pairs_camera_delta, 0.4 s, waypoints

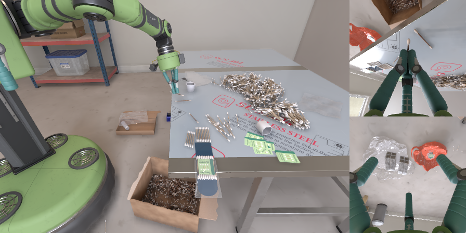R -248 -9 192, 3 82 57, 65 -45 61, 102. L 4 -105 714, 24 93 29, 20 -34 92, 3. Camera 881, -3 -82 -57

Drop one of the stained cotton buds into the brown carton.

R: position x=+0 y=+0 z=-1 rotation rx=+0.0 ry=+0.0 rz=-0.1 | L: position x=-82 y=+66 z=+1 rotation rx=+1.2 ry=-1.6 rz=+0.1 grip=-3
